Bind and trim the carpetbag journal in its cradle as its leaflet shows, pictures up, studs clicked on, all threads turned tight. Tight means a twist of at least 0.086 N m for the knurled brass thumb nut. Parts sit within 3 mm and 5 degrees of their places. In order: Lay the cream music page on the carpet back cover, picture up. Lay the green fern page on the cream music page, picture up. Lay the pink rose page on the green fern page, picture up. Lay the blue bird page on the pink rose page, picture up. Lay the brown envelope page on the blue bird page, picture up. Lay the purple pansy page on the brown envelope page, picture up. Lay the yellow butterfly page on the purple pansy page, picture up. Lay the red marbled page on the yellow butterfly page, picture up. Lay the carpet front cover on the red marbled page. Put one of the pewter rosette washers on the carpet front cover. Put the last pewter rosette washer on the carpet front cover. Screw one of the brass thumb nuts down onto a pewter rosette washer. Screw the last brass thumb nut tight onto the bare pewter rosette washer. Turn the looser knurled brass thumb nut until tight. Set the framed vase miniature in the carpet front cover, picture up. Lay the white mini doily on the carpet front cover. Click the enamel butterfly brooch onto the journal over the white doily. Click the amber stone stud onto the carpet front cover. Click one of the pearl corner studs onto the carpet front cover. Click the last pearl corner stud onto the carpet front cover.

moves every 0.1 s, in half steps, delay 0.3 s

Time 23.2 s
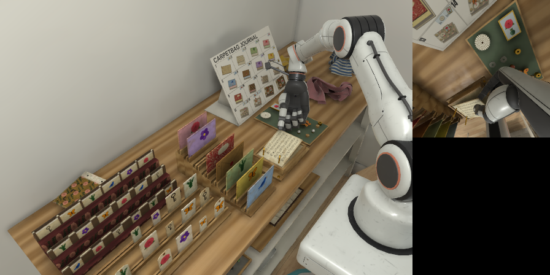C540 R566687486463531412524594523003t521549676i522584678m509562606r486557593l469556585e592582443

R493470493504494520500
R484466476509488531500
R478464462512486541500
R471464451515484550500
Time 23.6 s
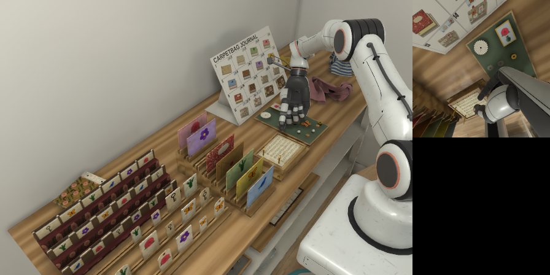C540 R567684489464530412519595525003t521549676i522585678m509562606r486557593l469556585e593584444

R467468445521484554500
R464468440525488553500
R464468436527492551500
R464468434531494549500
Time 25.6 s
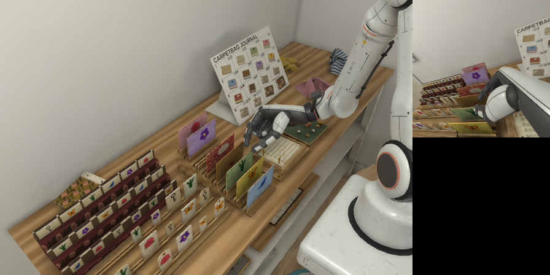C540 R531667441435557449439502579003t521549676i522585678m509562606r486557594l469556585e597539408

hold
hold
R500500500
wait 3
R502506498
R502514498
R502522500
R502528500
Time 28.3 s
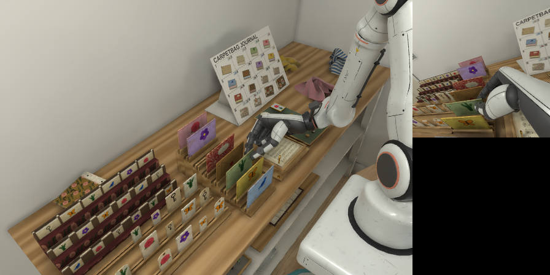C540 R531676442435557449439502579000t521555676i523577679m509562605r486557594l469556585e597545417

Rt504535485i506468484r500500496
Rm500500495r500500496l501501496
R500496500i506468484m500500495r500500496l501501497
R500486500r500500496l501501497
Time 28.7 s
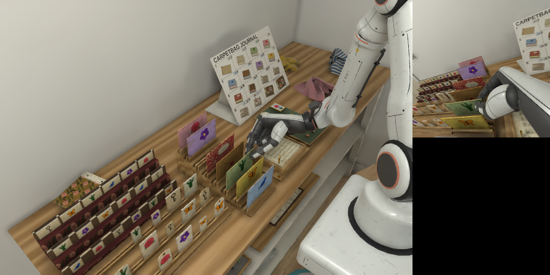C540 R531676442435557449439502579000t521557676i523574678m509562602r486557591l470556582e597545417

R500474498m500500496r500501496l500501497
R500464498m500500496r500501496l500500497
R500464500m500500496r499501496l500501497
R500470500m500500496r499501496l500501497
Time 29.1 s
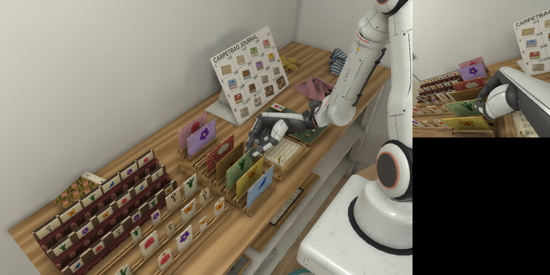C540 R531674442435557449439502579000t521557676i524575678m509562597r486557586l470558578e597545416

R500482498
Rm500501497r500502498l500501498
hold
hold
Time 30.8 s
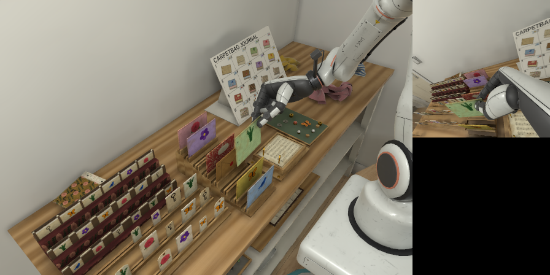C540 R537649449446553435436524573000t522558675i524575678m509564589r485561579l469560572e598534399

R535542554468492457500
R533546551470494455500
R532550547471496451500
R530552545473498449500
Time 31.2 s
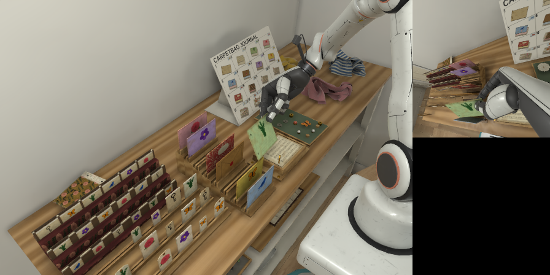C540 R546655461465543417443560555000t522558675i524575678m509564589r485561579l469560572e596545416

R530552545477500448500
R530552543479502446500
R531552537481504448500
R527548531484504452500
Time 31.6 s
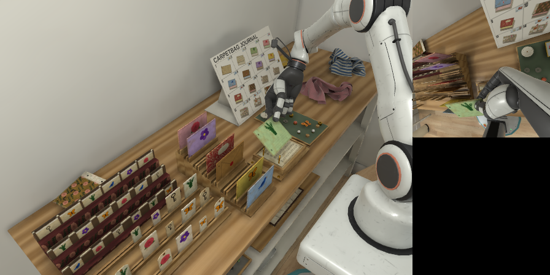C540 R555665471480532407469588537000t522558675i524575678m509564589r485561579l469560572e591561431

R522540524490504459500
R515528515493502471500
R509518507496500482500
R504508502497500492500
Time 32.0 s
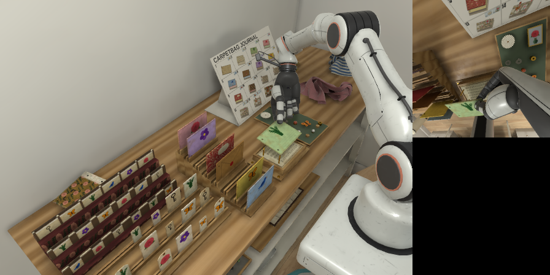C540 R562676481487525404507597524000t522558675i524575678m509564589r485561579l469560572e586581442

R500502498498500498500
Rt506532486
hold
hold
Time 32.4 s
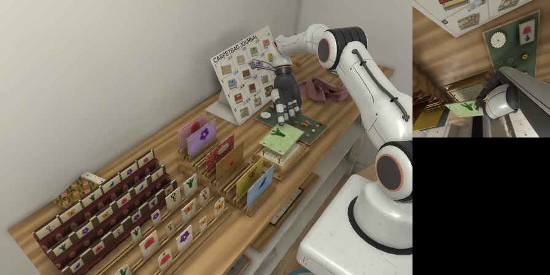C540 R564680484488523403523595520000t522558675i524575678m509564589r485561579l469560572e584590444

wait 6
R500502498
R500506498500498500500
R500510496
R500512496500498500500
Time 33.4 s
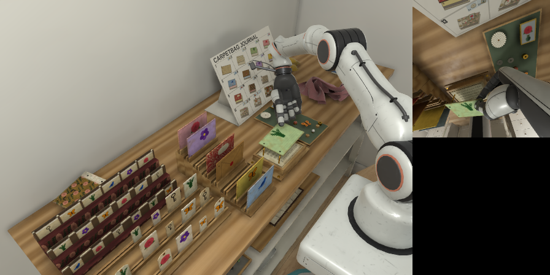C540 R564680483489523403523595520000t522558676i524575678m509564589r485561579l469560572e584591445

R500512496
R500510498
R500508498
R500508498
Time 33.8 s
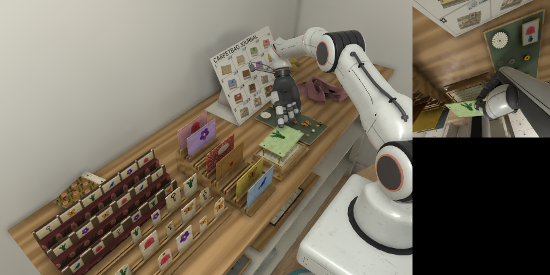C540 R565683483490523403523595520000t522558676i524575678m509564589r485561579l469560572e584592445

R500506498
R500504498
R500502498
hold
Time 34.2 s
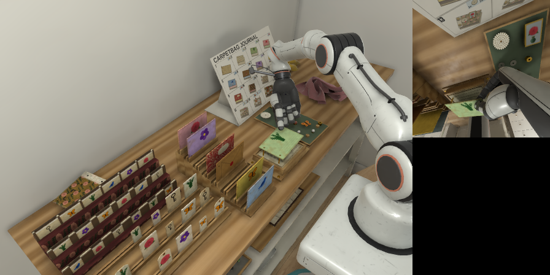C540 R564685483490523403523595520000t522558676i524575678m509564589r485561579l469560572e584594445

hold
hold
hold
R500498496502500498500
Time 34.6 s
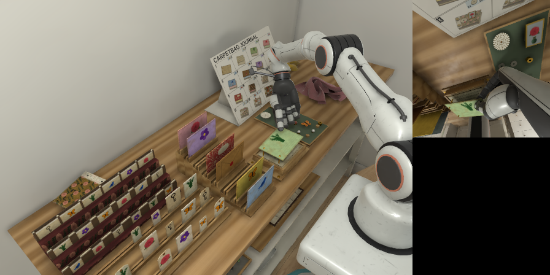C540 R564686483490523403523595520000t522558676i524575678m509564589r485561579l469560572e584595445

R498500496504500496500
R498502496507498495500
R498502496509500493500
R498502496509500493500
R498502496509500495500
R498502498507500495500
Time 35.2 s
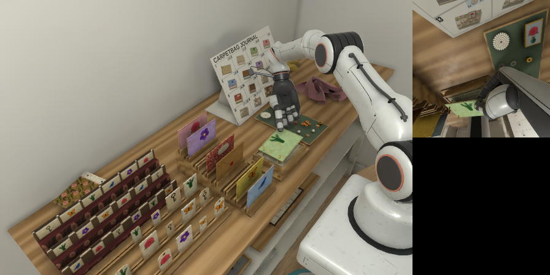C540 R564687483491525404525594522000t522558676i524575678m509564589r485561579l469560572e583593445

R500500498507500495500
Rt507532485
hold
R500498498
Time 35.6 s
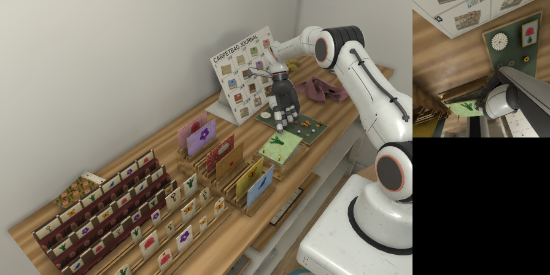C540 R564688483492531405530591527000t522558676i524575678m509564589r485561579l469560572e582589443

hold
Rt505525490i504476489
Rt502508497i501491497
Rt501500500i501500500
Rt501499500i501501500
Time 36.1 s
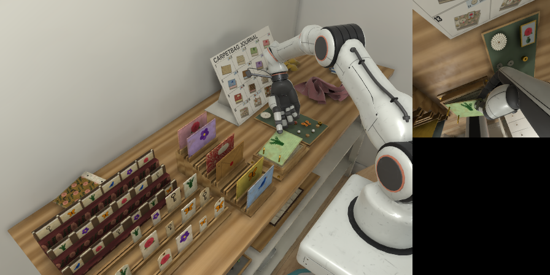C540 R564688483492533406531591529000t522558675i524575678m509564589r485561579l469560572e581587443

Rt501499500i501502500
Rt501498500i500502500
Rt500495500i499506500m500499503r500499502l500499502
Rt499494500i498507500l500500504
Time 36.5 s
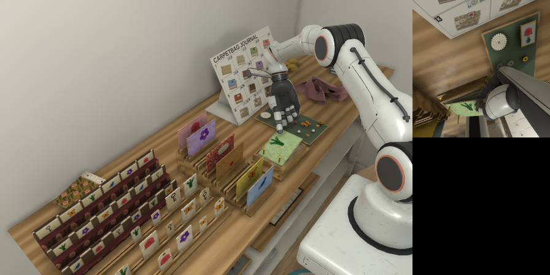C540 R564688483492533406531591529000t522555676i524576678m509564589r485561579l469560572e581587443

Rt499496500i498505500m500498510r500497508l500498505
Rm500499506r500498505l501497508
Rm500497507r501496506l501498505
Rm500498505r501497505
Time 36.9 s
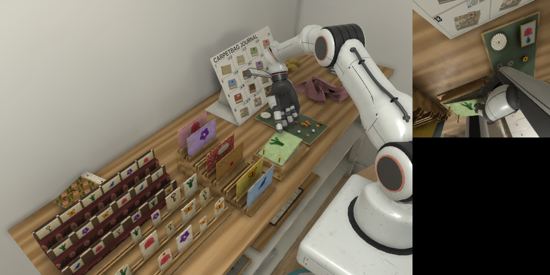C540 R564688483492533406531591529000t522551676i523582678m509563591r485560581l468559574e581587443

R500496498t500500501m500499505r500498504l501500502
R500494498r500500503l501500502
R502494500m499501502r500501502l500500502
R504496504m499501502r500501502l500499502
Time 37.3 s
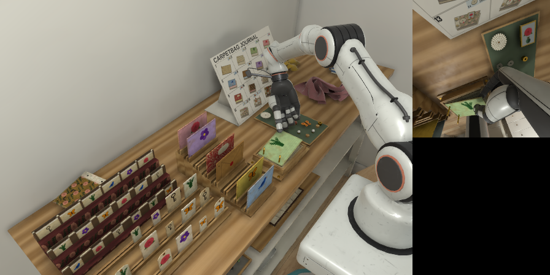C540 R564688483492533406531591529001t521549676i522584678m509559600r486556589l469557581e581587443

R505496509
R507496515m500501502r500501502l501499501
R508496519
R508492521m500501501
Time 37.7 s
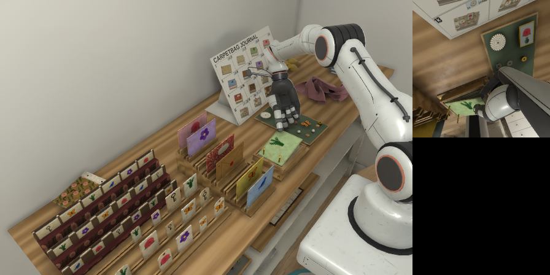C540 R564688484492533406531591529002t521549677i522584678m509560603r486556592l469556583e582588443

R506486521500498504500
R494474516501498512500
R481464508502498520500
R462456498505496533500
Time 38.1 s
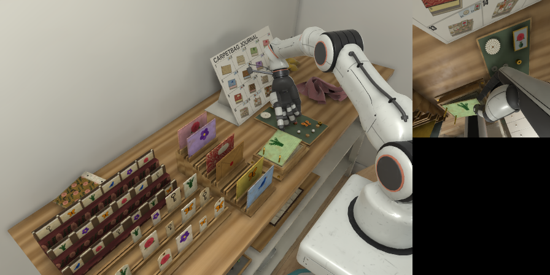C540 R566687488492533406531591529002t521549677i522584678m509561605r486557594l470555584e582592445

R444454493506496543500
R431450489509498551500
R425450487513498555500
R423452485515500558500
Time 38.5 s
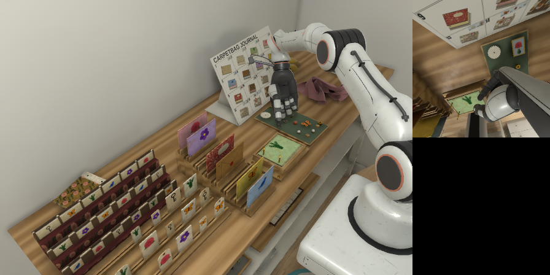C540 R562680491490533406516594531002t521549677i522584678m509562605r486557594l470555584e584590444

R421452482515502558500
R421452482517504556500
R421452482519506556500
R420454480521510554500
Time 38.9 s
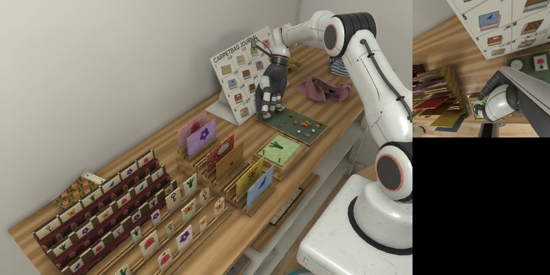C540 R545670488480534408476589538002t521549677i522584678m509562605r486557594l470555584e585578440

R422456478521512552500
R422456476521512550500
R422462476521514548500
R424470473520516544500
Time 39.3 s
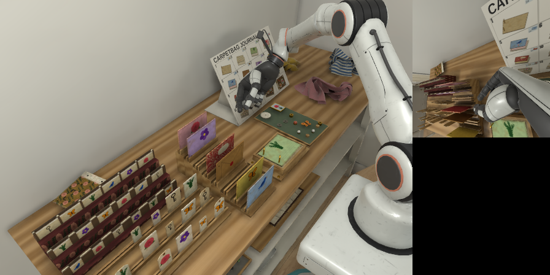C540 R527660485464535413444566550002t521549677i522584678m509562605r486557594l470555584e586568435

R427480469520518540500
R437494468517516532500
R449504471514514525500
R464510476510512519500
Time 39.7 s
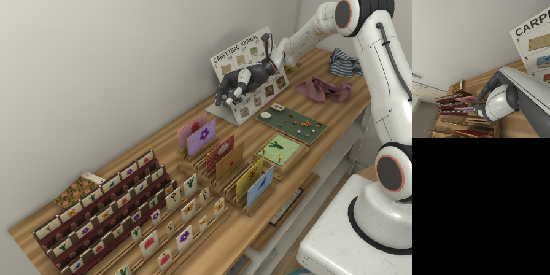C540 R508652481446532422430534563002t521549677i522584678m509562605r486557594l470555584e584561430

R478510482505508511500
R489506489502504504500
hold
hold
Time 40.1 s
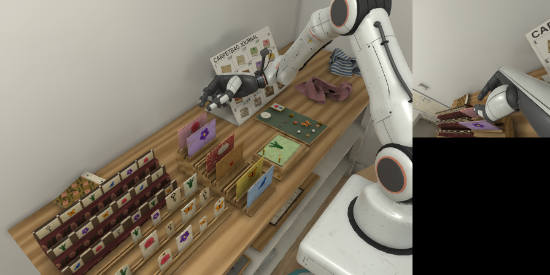C540 R496652476433529431431512572002t521549677i522584678m509562605r486557594l470555584e581559428

hold
R500506496
R500514496
R500520496
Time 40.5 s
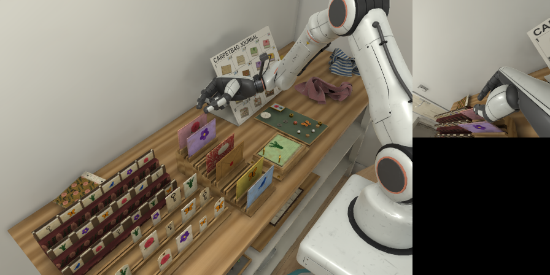C540 R494653475431528433432510573002t521549677i522584678m509562605r486557594l470555584e580560428

R500524498
R502526498
R502524498
R500514498
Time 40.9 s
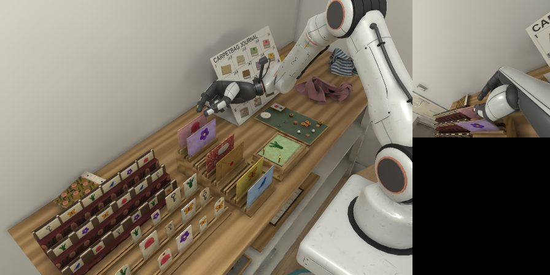C540 R494656475431528433432510573002t521549677i522584678m509562605r486557594l470555584e580561429

R500508498
R500504498
hold
hold
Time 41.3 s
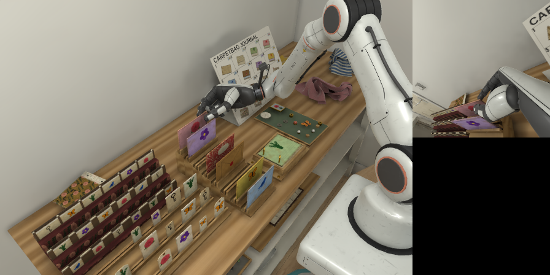C540 R494661475431528433432510573002t521549677i522584678m509562605r486557594l470555584e579565431

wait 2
Rt500504500i500498500
Rt500506500i501496500
Rt500506500i501496500
Rt500506500i501495500
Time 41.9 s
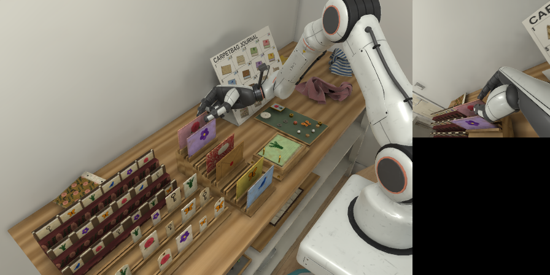C540 R494661475431528433433510573002t521549677i522584678m509562605r486557594l470555584e579565431

Rt500505499i500496500
Ri500495500
Rt500507498i500494498r499500499
Rt502519493i504481492m500500496r499500496l500501497
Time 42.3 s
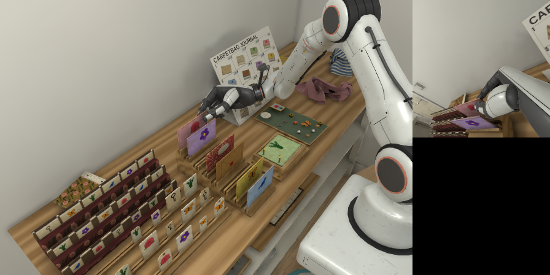C540 R494661475431528433433510573000t522556677i523579678m509562605r486557594l470555584e579565431

Rt504532486i506470485r500500496l501500496
Rt504534484i506467483m500500495r500500496l501501496
R502496498m500500495r500500496l501501496
R502490498r500500496
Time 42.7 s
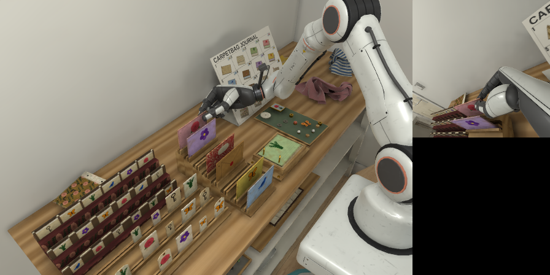C540 R494661475431528433433510573000t522559676i524577678m509562603r486557592l470556583e579565431

R502480498m500500496r500501496l500501497
R500468498t504533485m500500496r500501496l500501497
R500462498500500502500
R500464498m500500496r500501496l500501497
